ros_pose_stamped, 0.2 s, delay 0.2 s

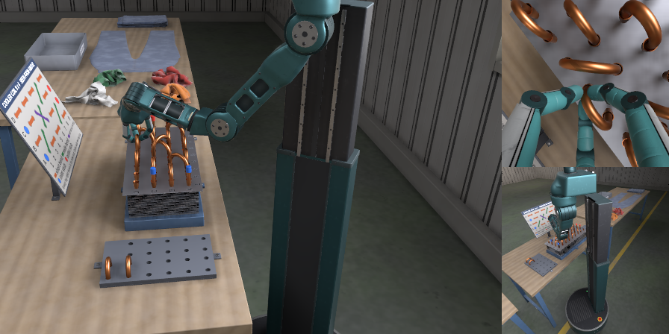R 20 -565 175, -33 -18 -93, 54 76 -35, 7, tips 0 -12 152, 10 6 152, -10 6 152. Base. Camera 1291 360 869, -82 -34 -46, -40 92 3
pose: {position: {x: 0.0198, y: -0.5650, z: 0.1753}, orientation: {x: -0.312, y: -0.930, z: 0.142, w: 0.130}}
gripper: {position: 0.0071}
thumb: {thumb_x: 0.0000, thumb_y: -0.0123, thumb_z: 0.1517}
index: {index_x: 0.0102, index_y: 0.0059, index_z: 0.1515}
middle: {middle_x: -0.0099, middle_y: 0.0057, middle_z: 0.1516}
base: {forward: 0.0000, left: 0.0000, turn_left: 0.000}

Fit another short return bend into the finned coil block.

pose: {position: {x: 0.0195, y: -0.5644, z: 0.1638}, orientation: {x: -0.312, y: -0.930, z: 0.143, w: 0.130}}
gripper: {position: 0.0000}
thumb: {thumb_x: 0.0000, thumb_y: -0.0031, thumb_z: 0.1472}
index: {index_x: -0.0022, index_y: -0.0018, index_z: 0.1442}
middle: {middle_x: 0.0024, middle_y: -0.0019, middle_z: 0.1443}
